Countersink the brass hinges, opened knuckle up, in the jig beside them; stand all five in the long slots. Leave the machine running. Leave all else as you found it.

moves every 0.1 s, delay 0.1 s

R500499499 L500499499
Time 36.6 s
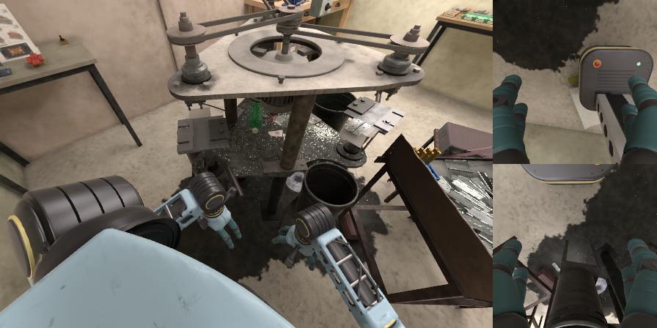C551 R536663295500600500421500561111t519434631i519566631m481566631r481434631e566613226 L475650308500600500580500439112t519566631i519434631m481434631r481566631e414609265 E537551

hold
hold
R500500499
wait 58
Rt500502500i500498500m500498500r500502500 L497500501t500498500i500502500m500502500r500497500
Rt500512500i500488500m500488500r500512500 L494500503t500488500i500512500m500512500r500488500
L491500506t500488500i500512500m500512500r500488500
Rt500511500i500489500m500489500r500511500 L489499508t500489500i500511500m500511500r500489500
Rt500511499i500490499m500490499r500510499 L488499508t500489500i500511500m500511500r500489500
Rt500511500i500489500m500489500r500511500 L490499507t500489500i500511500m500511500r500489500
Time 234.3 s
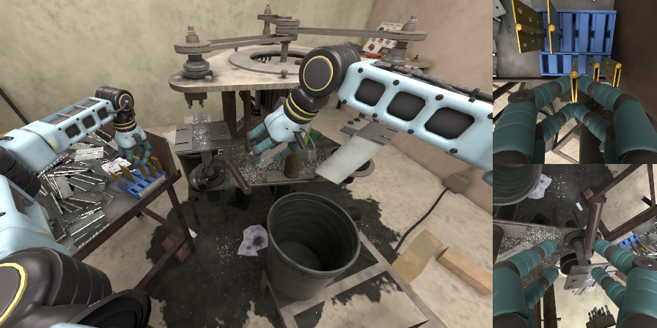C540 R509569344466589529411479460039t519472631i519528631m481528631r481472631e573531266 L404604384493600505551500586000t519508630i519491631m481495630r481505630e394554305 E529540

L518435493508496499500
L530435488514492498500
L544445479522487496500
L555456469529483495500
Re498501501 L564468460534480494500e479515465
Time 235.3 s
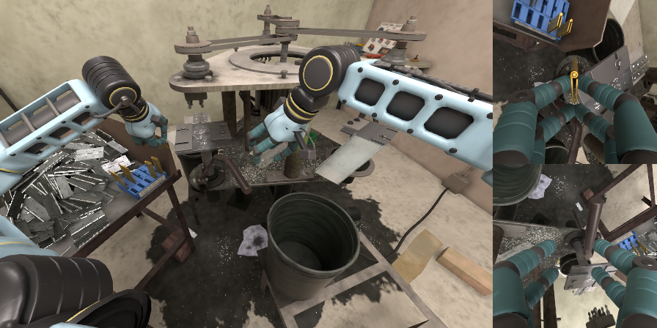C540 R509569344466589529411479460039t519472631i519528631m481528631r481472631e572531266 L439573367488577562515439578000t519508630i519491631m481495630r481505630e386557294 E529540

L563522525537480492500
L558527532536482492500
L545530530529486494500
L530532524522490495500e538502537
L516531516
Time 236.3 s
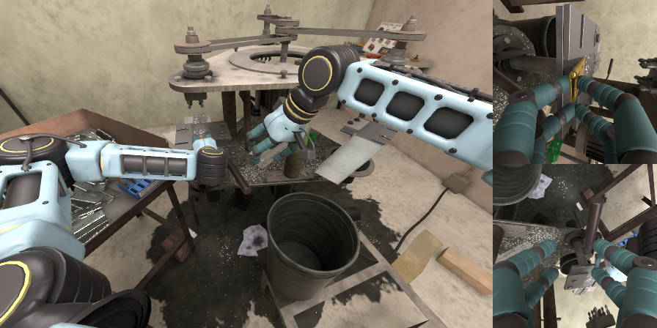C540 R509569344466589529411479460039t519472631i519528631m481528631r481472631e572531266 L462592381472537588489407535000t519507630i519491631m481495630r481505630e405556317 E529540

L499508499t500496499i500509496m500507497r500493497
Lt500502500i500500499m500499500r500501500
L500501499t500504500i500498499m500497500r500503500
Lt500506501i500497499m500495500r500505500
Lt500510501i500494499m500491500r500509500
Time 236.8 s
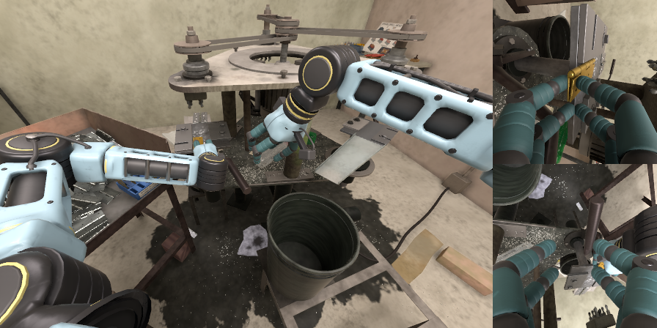C540 R509569344466589529411479460039t519472631i519528631m481528631r481472631e572531266 L462595381472537588489407535005t519509629i519487632m481493630r481507630e405555317 E529540

Lt500510502m500491501r500509501
Lt500505501
Lt500501500i500499500
Lt500499500m500498500r500502500
Lm500498500
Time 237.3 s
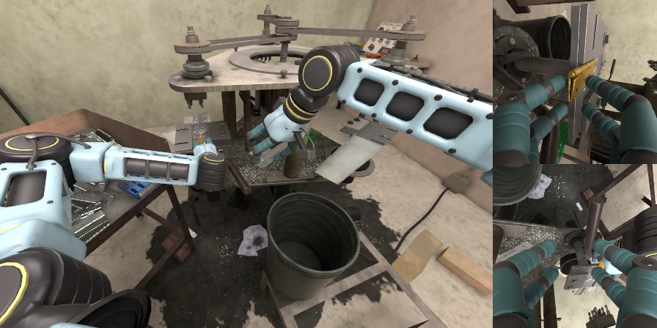C540 R509569344466589529411479460039t519472631i519528631m481528631r481472631e572531266 L462595381472537588489407535021t519519631i519482631m481484631r481516631e405555317 E529540

hold
Lm500498500
hold
hold
L501499495m500498501
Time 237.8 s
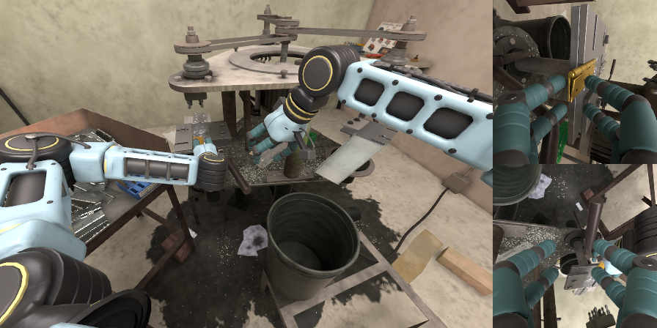C540 R509569344466589529411479460039t519472631i519528631m481528631r481472631e572531266 L462595381472537588489407535020t519518631i519482631m481483631r481518631e405555317 E529540

L501499491
L501497484m500498501
L501493480500501501500m500499500
L499488479498504507500m500501500
L497483483495508516500
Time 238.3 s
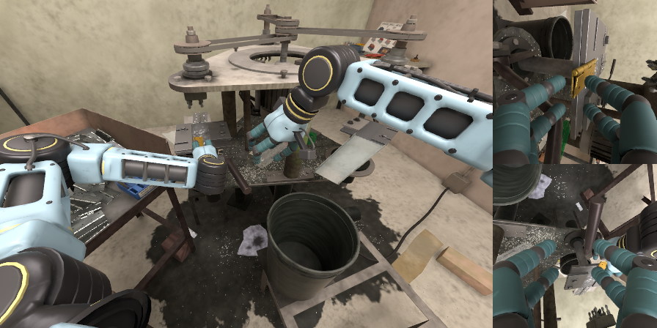C540 R509569344466589529411479460039t519472631i519528631m481528631r481472631e572531266 L462594377472537589489407536020t519518631i519482631m481481631r481518631e404555316 E529540

L495482488491514529500
L495483493488520540500
L494484496486523547500
L494485497486524549500t500496500i500504500m500504500r500496500
L495486500486525550500t500495498i500508498m500509497r500492498
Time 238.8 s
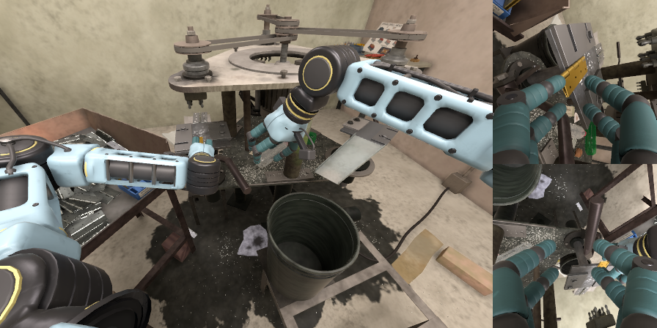C540 R509569344466589529411479460039t519472631i519528631m481528631r481472631e572531266 L461589373475537589531416544020t519518631i519482631m481482631r481518631e400554313 E529540

L496487504485526551500t500497500i500503500m500503500r500497500
L499490511485526552500t500494498i500509497m500510496r500491497
L501493517485525551500t500501501i500499501m500499501r500501501e501494499
L503495518488522544500t500501501e504493503
L503496515490517534500
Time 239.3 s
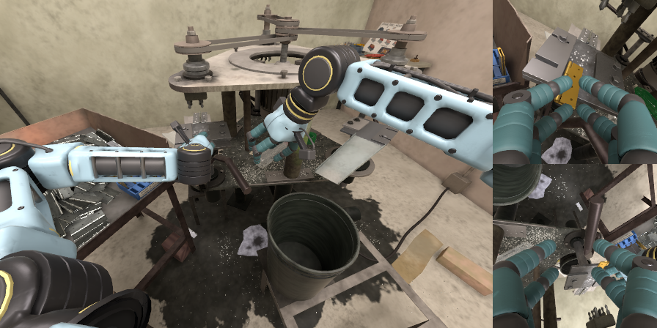C540 R509569344466589529411479460039t519472631i519528631m481528631r481472631e572531266 L460584377479540589591474533008t519513630i519489630m481490630r481511630e397553310 E529540

L502498509494511522500m500497501
L501498504497506511500
Lr500501500
hold
hold
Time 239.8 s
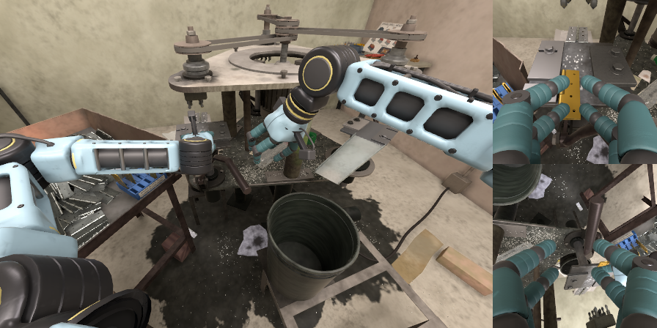C540 R509569344466589529411479460039t519472631i519528631m481528631r481472631e572531266 L460584380480541589598500522011t519514631i519486631m481486631r481513631e398552310 E529540

hold
hold
hold
L505500507
L510501516
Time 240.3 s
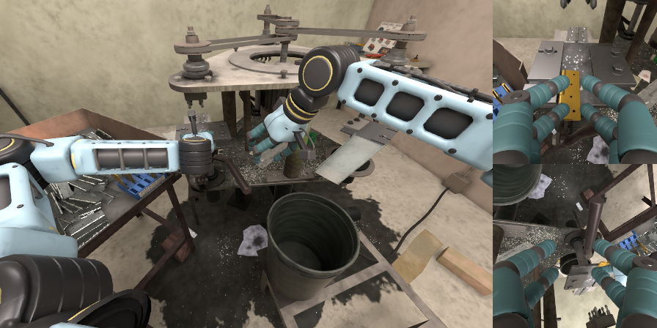C540 R509569344466589529411479460039t519472631i519528631m481528631r481472631e572531266 L460584380481541589598499522011t519514631i519486631m481486631r481514631e398552310 E529540

L514502526
L517503531
L517504531
L516505528
L512508518
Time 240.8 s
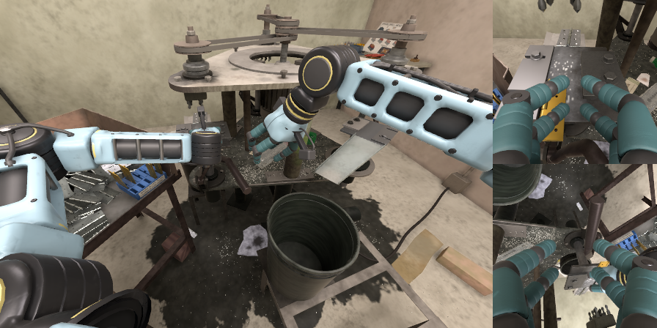C540 R509569344466589529411479460039t519472631i519528631m481528631r481472631e572531266 L465585390480541589598500522011t519514631i519486631m481486631r481514631e404550316 E529540

L507510508
L501511501
L495510497
L491507497
L489504496
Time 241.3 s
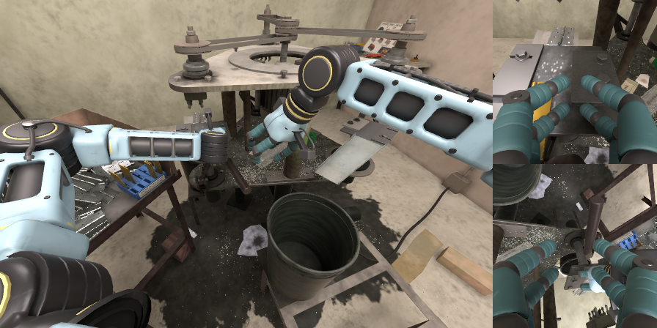C540 R509569344466589529411479460039t519472631i519528631m481528631r481472631e572531266 L467589394480541589598499522011t519514631i519486631m481486631r481514631e408550319 E529540

L490501496
L491500496
L492500497
L494500498
L496498498m500496501
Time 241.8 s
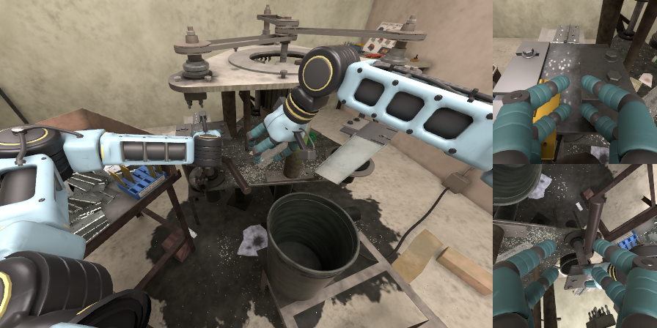C540 R509569344466589529411479460039t519472631i519528631m481528631r481472631e572531266 L464590393481540589598499521011t519514631i519486631m481489630r481514631e404551317 E529540

L497495498m500494502
L498491498m500493502
L497488498m500492502
L495485498m500491503
L493484497m500490503
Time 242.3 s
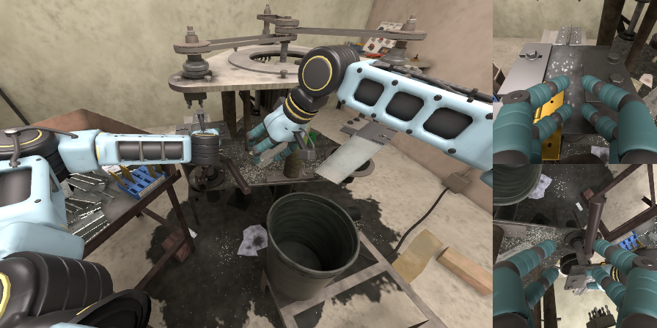C540 R509569344466589529411479460039t519472631i519528631m481528631r481472631e572531266 L462588393481541589598499521011t519514631i519486631m481490630r481514631e403551315 E529540

L489485496m500489503
L486487496m500489503
L483491495m500488503
L481494495
L480500495m500488503
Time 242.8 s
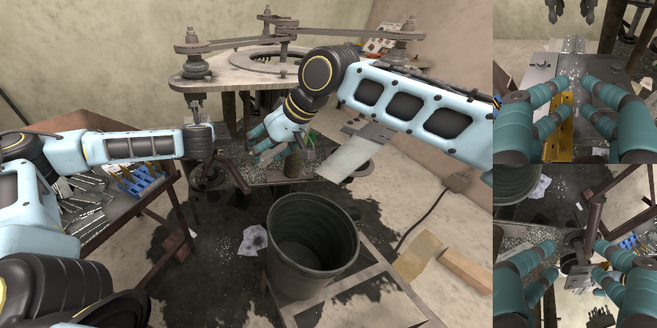C540 R509569344466589529411479460039t519472631i519528631m481528631r481472631e572531266 L459583392481540589598499521011t519514631i519486631m481489630r481514631e399552312 E529540

L481506495
L487511497
L495512498m500500501
L503511499m500505499
L507510500m500507498
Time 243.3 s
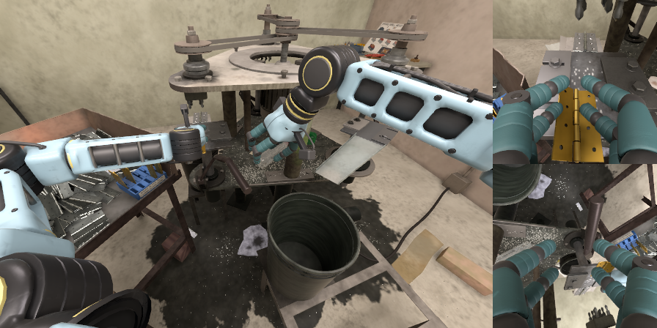C540 R509569344466589529411479460039t519472631i519528631m481528631r481472631e572531266 L453585391481541589598499522011t519514631i519486631m481478633r481514631e396554308 E529540

L509508501m500507498
L510506501
L511504501e511493510
L512503501
L513501501
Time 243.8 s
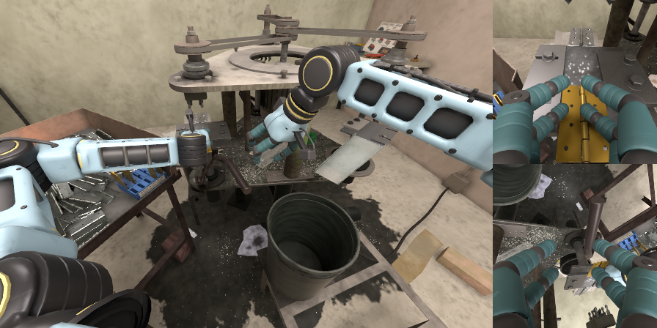C540 R509569344466589529411479460039t519472631i519528631m481528631r481472631e572531266 L456589392480541589598500522011t519514631i519486631m481486631r481514631e399553311 E529540

L513500502
L512499502
L510499501
hold
L502500499
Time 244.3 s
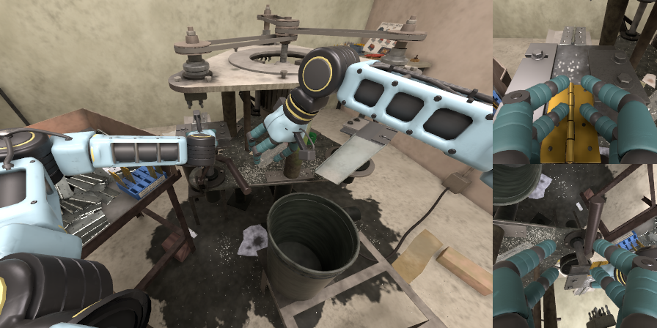C540 R509569344466589529411479460039t519472631i519528631m481528631r481472631e572531266 L461589393480541589598500522011t519514631i519486631m481485631r481514631e402551315 E529540

L499500498
L497500498
L496496496
L497492494t500495500i500505500r500496500
L498490486
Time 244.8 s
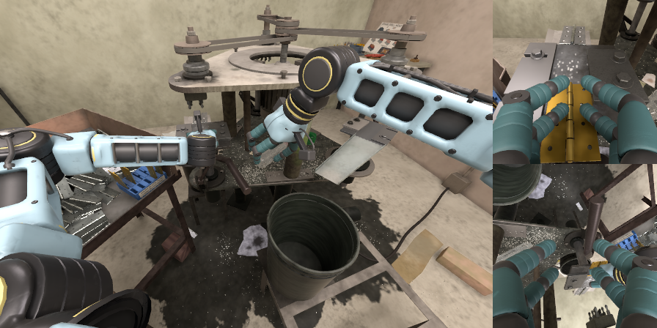C540 R509569344466589529411479460039t519472631i519528631m481528631r481472631e572531266 L460589392481541589598500522011t519514631i519486631m481486631r481514631e401551314 E529540

L500491477t500495500i500505500r500496500
L503494471t500494500i500505500r500496500
L505497469t500495500i500505500r500496500
L506499471r500496500
L506501474t500498499i500502499m500501500r500499500
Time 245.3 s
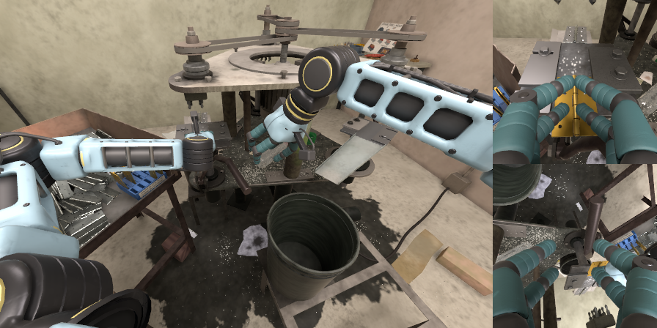C540 R509569344466589529411479460039t519472631i519528631m481528631r481472631e572531266 L460587385481541589598499521000t519506632i519492631m481486631r481508631e399552312 E529540

L504500482t500495498i500507497m500506498r500496498
Lm500506498
L501499495
hold
hold
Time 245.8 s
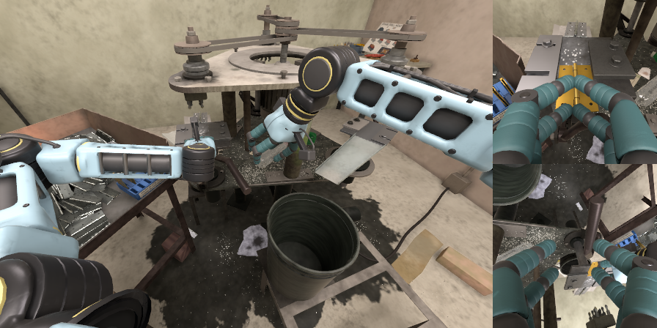C540 R509569344466589529411479460039t519472631i519528631m481528631r481472631e572531266 L461587378481541589598499522000t519505631i519493631m481490630r481504629e399553311 E529540

hold
Li500506497
hold
Lt500497498i500505497
L501500497
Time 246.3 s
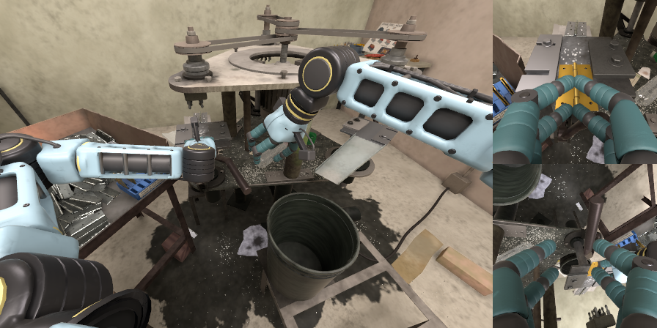C540 R509569344466589529411479460039t519472631i519528631m481528631r481472631e572531266 L462587378481541589598499522000t519505631i519493631m481490630r481504629e399552312 E529540

L502502495i500505498
L503504493
L502506494
L501506498500500501500
L499506504
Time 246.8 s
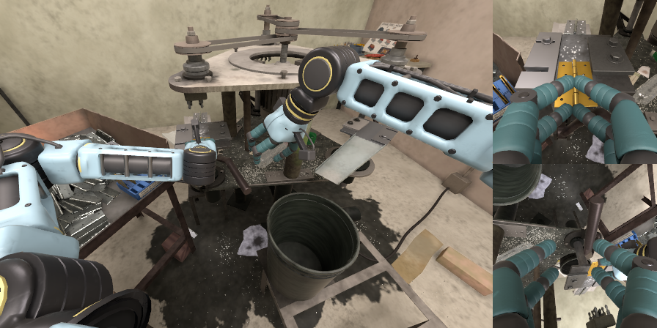C540 R509569344466589529411479460039t519472631i519528631m481528631r481472631e572531266 L462588377481541589598499521000t519505631i519493631m481490630r481504629e399553312 E529540

L497504512
L495502519t500498499
L493500526i500504498
L492499530
L491499534
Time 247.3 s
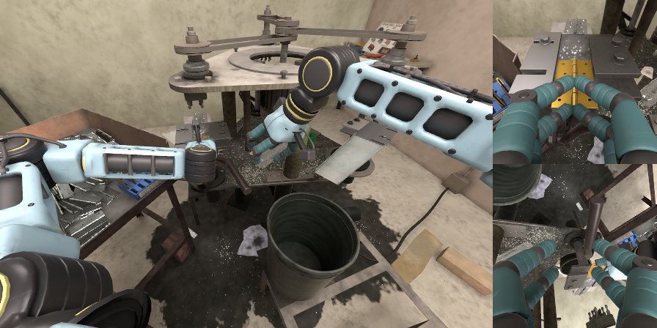C540 R509569344466589529411479460039t519472631i519528631m481528631r481472631e572531266 L461590383480541589598500522000t519506631i519493631m481490630r481504629e400553313 E529540

L490499535
L490499535
L490499533
L492499529
L494498524
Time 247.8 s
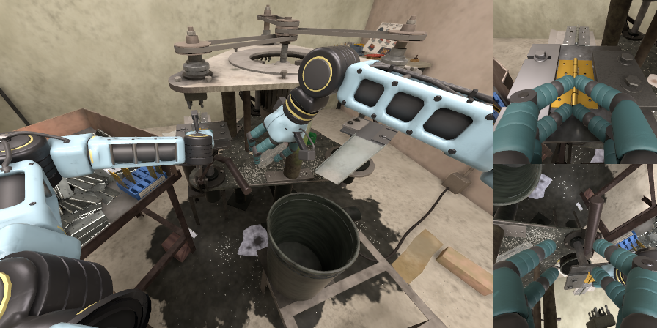C540 R509569344466589529411479460039t519472631i519528631m481528631r481472631e572531266 L457590397480541589598500522000t519506631i519493631m481490630r481504629e401552314 E529540

L495498517e507496505
L497498512
L498499507
L499499504
hold
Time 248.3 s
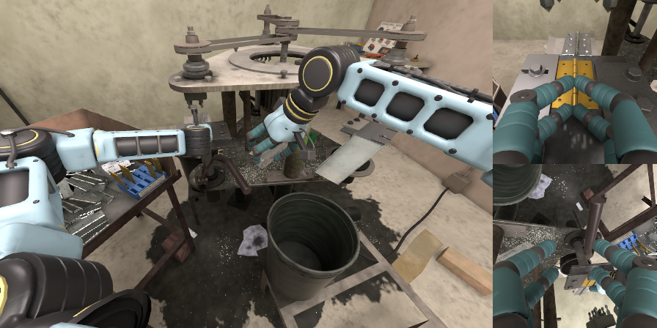C540 R509569344466589529411479460039t519472631i519528631m481528631r481472631e572531266 L455590403480541589598500522000t519506631i519493631m481490630r481505629e402551315 E529540

Lt500498499
hold
hold
Li500503498
L500499499
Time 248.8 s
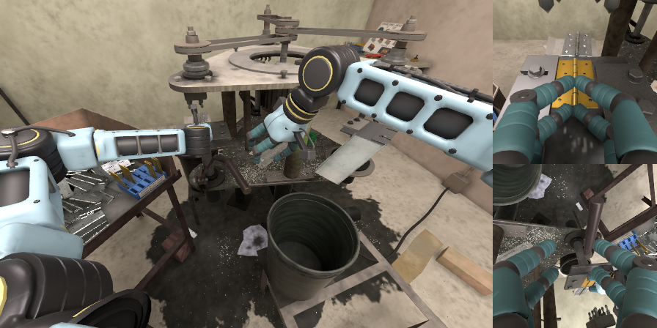C540 R509569344466589529411479460039t519472631i519528631m481528631r481472631e572531266 L455590404480541589598500521000t519506631i519493631m481490630r481505629e403551315 E529540

hold
L500499500
hold
L500499501
L499499502
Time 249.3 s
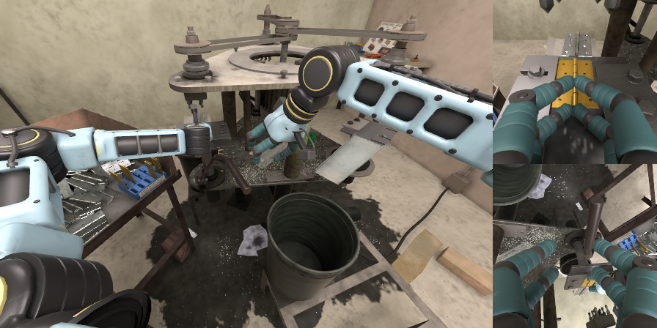C540 R509569344466589529411479460039t519472631i519528631m481528631r481472631e572531266 L455590404480541589598500522000t519506631i519493630m481490630r481505629e403551315 E529540

L499499503
R499501498
R495505498 L500499502
R489512497 L500499500
R479523495 L501498497
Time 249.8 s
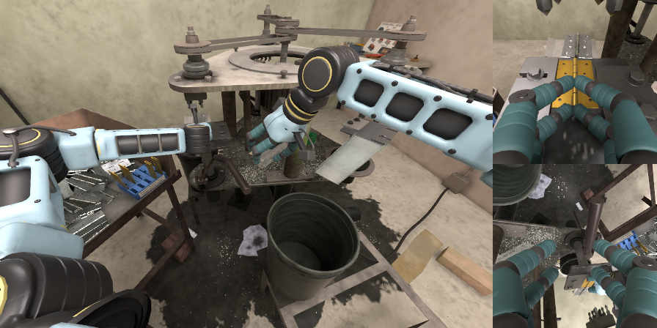C540 R508570344466589529411479460039t519472631i519528631m481528631r481472631e572532267 L455590406480541589598500522000t519506631i519493630m481490630r481505629e403551315 E529540

R472533494 L502497491t500499499i500503499
R467541495e483514510 L503495482t500502499i500499499m500501500r500501500
R467546499e479517511 L505493470t500507500i500495500m500499501r500505501
R470550504e476521512 L507492454500499499500t500508501i500493501m500498502r500507502
R474551508e474525512 L507492442498499499500m500498501
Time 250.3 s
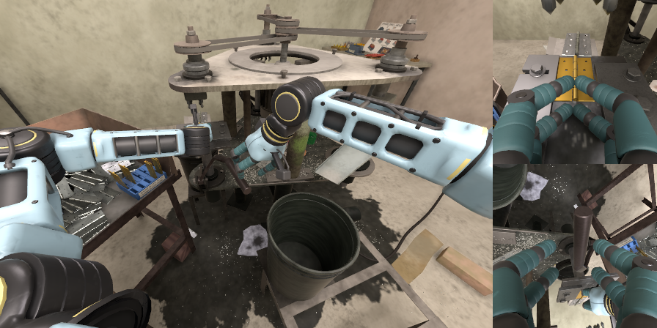C540 R498582343466589529411479460039t519472631i519528631m481528631r481472631e568536269 L456589402480540589598500521001t519508630i519491630m481490630r481506630e402551314 E529540

R479548511 L503493433496499499500i500497501
R483544510 L499494434495500499500t499500500r500502500
R488540505503500500500 L496495445495500499500t500499500i500501500
R493539497506499500500 L496497461496500499500
R500542488511499500500e516508499 L498498477
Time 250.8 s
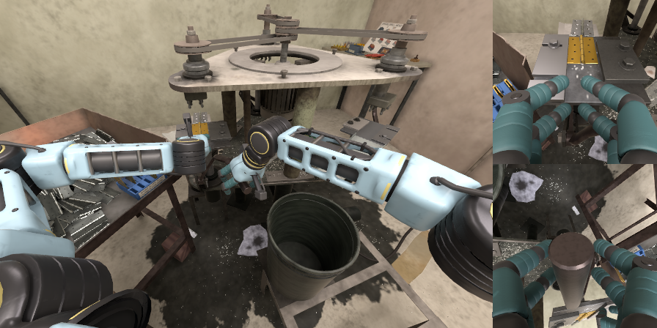C540 R489602347466589530411479460039t519472631i519528631m481528631r481472631e559546273 L456586377481545587598499521011t518513631i519486631m481488631r481512631e394555306 E529540

R504546481514498500500e521501497 L499499489
R506558476516498500500e519500497 Lt500499500i500501500
R505567477520498503500
R504569483521498503500e513517499
R502570489522498504500e512535500
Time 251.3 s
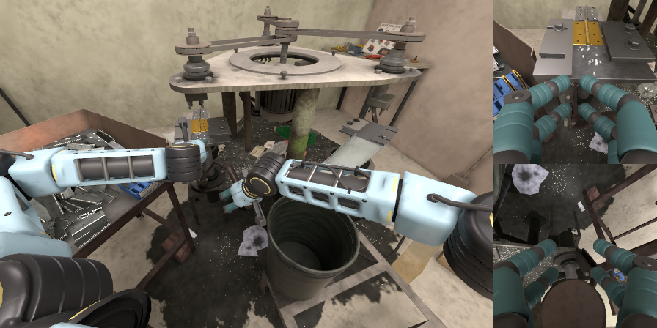C540 R490616342467586540412487455039t519472631i519528631m481528631r481472631e564546273 L456587373481546587598499522009t519512631i519488631m481488631r481512631e393555306 E529540

R501570496522499503500e509554499
R500569501520501505500
R499566505518502506500
R499558507516502506500
R498547509514502505500
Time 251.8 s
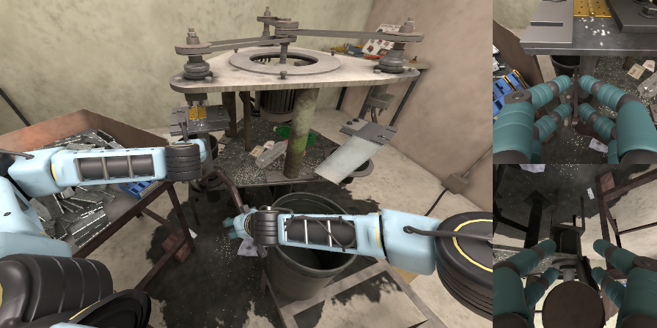C540 R491638341466574558414500450039t519472631i519528631m481528631r481472631e566559274 L455586374481546587598499522008t519512631i519488631m481488631r481512631e393555306 E529540

R498535509512501505500
R498527508510501505500
R499521507509501505500
R499517507
R499515506507502504500
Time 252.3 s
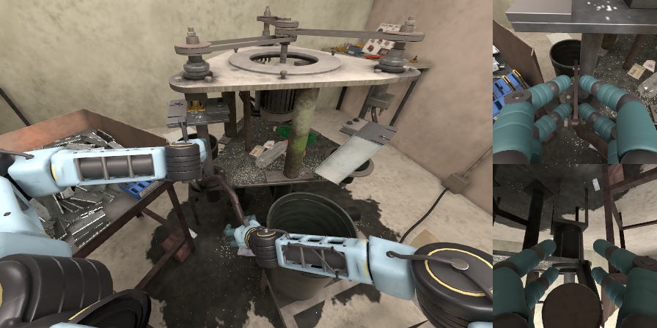C540 R491648342465567565414503450039t519472631i519528631m481528631r481472631e566572272 L455586374481546587598499522008t519512631i519488631m481488631r481512631e393555306 E529540

R499513506
R499514506506502505500
hold
R499515506
R499515506504503506500
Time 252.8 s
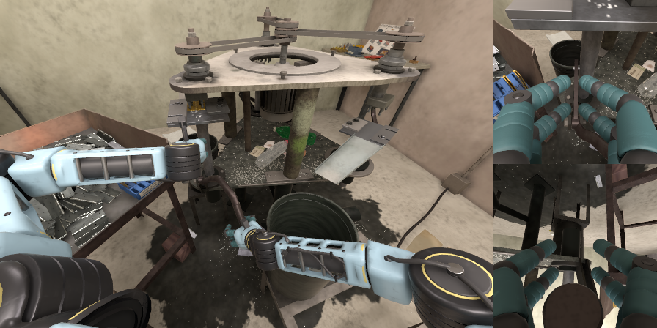C540 R491649343465565567414507449039t519472631i519528631m481528631r481472631e566574272 L455586374481546587598499522008t519512631i519488631m481488631r481512631e393555306 E529540

hold
hold
hold
hold
hold
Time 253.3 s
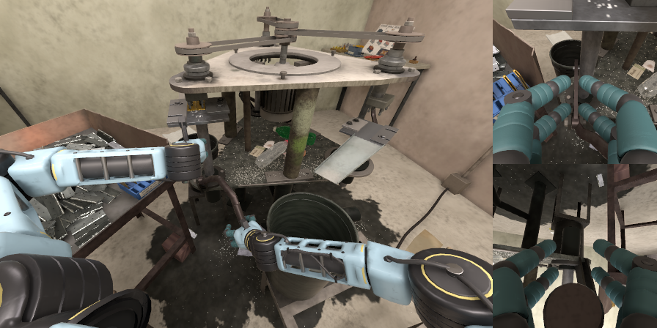C540 R491648343465565568415508448039t519472631i519528631m481528631r481472631e566574272 L455586374481546587598499522008t519512631i519488631m481488631r481512631e393555307 E529540

L500502503
L500503505
L500504506
L500504506
L500504505
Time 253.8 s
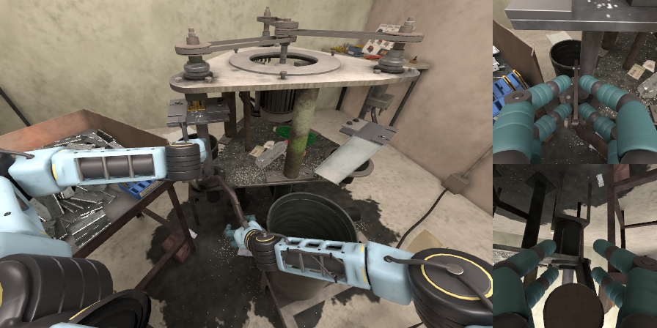C540 R491648343465565568415508448039t519472631i519528631m481528631r481472631e566574272 L455586374481546587598499522008t519512631i519488631m481488631r481512631e393555307 E529540

hold
hold
hold
hold
hold
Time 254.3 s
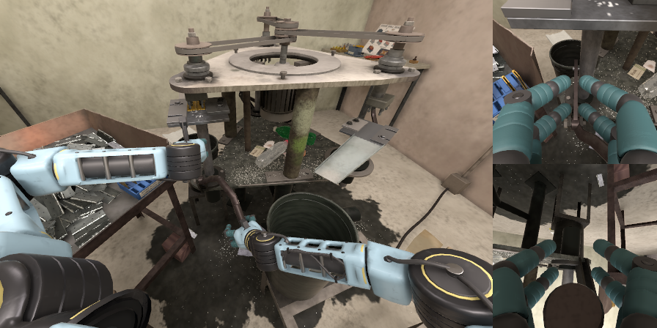C540 R491648343465565568415508448039t519472631i519528631m481528631r481472631e566574272 L455587375481546587598499522008t519512631i519488631m481488631r481512631e393555307 E529540

hold
hold
hold
hold
hold
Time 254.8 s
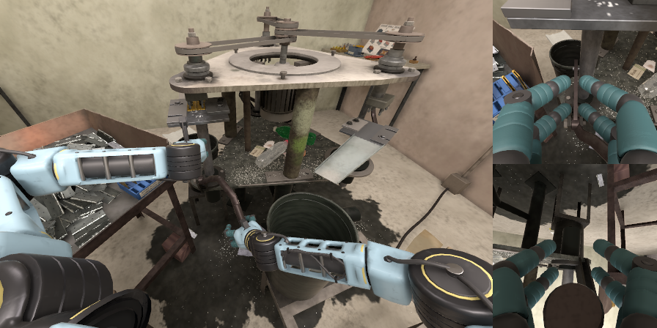C540 R491648343465565568415508448039t519472631i519528631m481528631r481472631e566574272 L455587375481546587598499522008t519512631i519488631m481488631r481512631e393555307 E529540

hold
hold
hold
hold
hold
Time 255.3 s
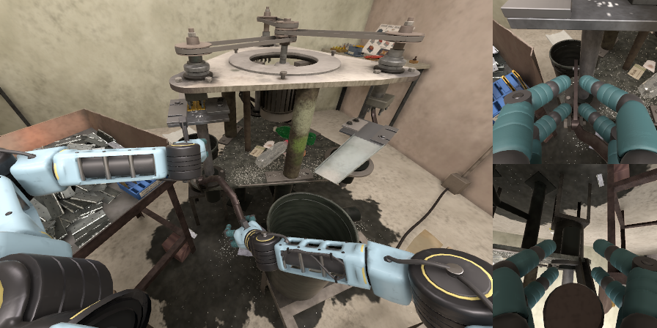C540 R491648343465565568415508448039t519472631i519528631m481528631r481472631e566574272 L455587375481546587598499522008t519512631i519488631m481488631r481512631e393555307 E529540

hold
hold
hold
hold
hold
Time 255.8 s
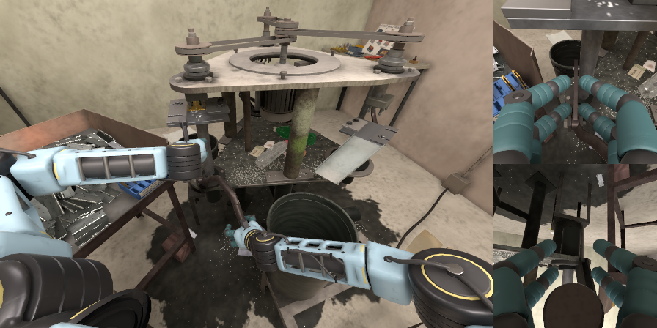C540 R491648343465565568415508448039t519472631i519528631m481528631r481472631e566574272 L455587375481546587598499522008t519512631i519488631m481488631r481512631e393555307 E529540

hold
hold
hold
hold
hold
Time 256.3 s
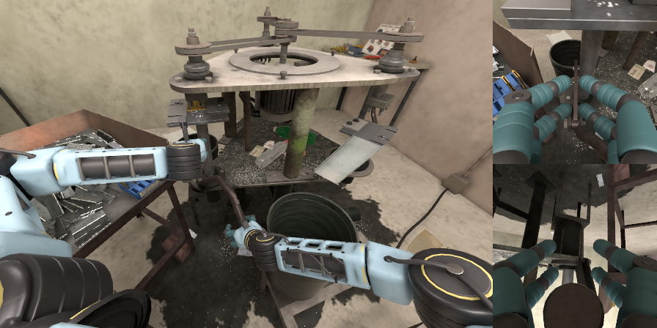C540 R491648343465565568415508448039t519472631i519528631m481528631r481472631e566574272 L455587375481546587598499522008t519512631i519488631m481488631r481512631e393555307 E529540

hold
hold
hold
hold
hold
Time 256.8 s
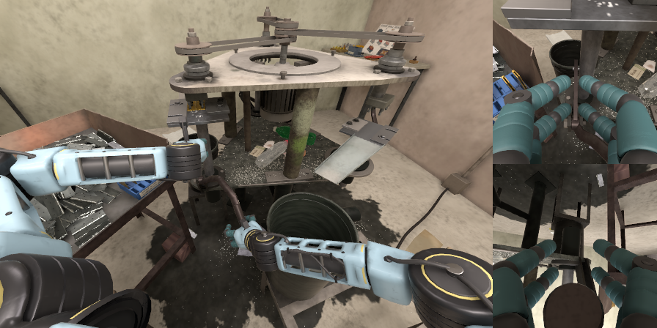C540 R491648343465565568415508448039t519472631i519528631m481528631r481472631e566574272 L455587375481546587598499522008t519512631i519488631m481488631r481512631e393555307 E529540

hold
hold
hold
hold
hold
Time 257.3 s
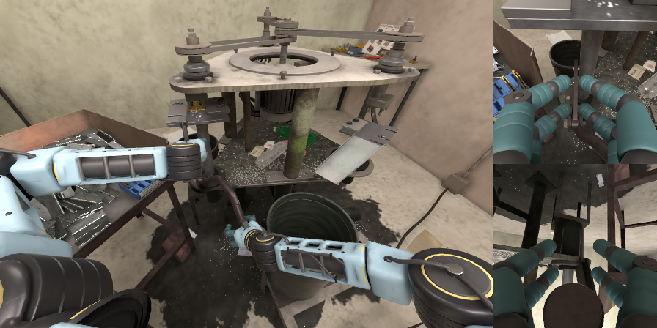C540 R491648343465565568415508448039t519472631i519528631m481528631r481472631e566574272 L455587375481546587598499522008t519512631i519488631m481488631r481512631e393555307 E529540

R499515505
R499511504500504507500
R500504502497504507500
R500488499492504506500
R500470495489502505500
